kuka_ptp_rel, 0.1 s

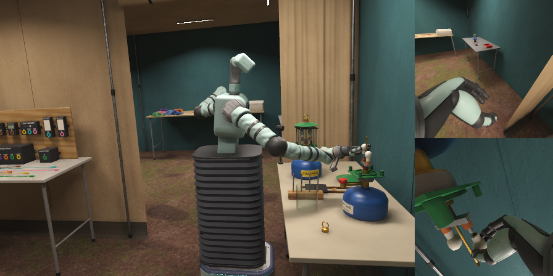R joints 48 46 -56 78 -25 -93 35, 632 -390 292, 26 -87 41, 95 30 3, 21, tips 13 21 105, 17 54 105, 4 55 105. L joints -67 23 92 115 123 -86 74, -2 621 387, 65 -19 -74, -8 -98 19, 30, tips 13 -18 104, 18 -61 105, 3 -60 105. Torso joints 262. Base. Camera 244 -1858 638, -20 96 -18, 98 19 -7

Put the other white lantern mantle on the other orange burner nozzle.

R: PTP_REL {A1 -0.11, A2 0.15, A3 0.12, A4 0.46, A5 0.11, A6 -0.17, A7 -0.21}
R: GRIP(5.7)
L: GRIP(30.2)
